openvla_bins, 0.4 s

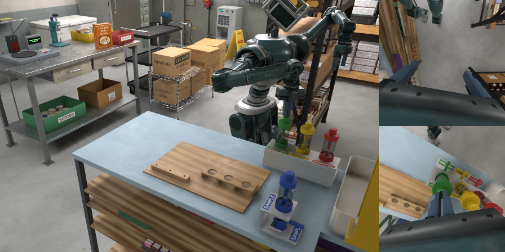R 429 -56 1394, -2 89 46, 99 -4 12, 7. L 821 -330 1736, -1 88 47, 72 -32 62, 110. Base. Camera 861, 1 -88 -47

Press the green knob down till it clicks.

128 100 115 128 128 128 108 128 128 128 128 128 128 255 128 128 128
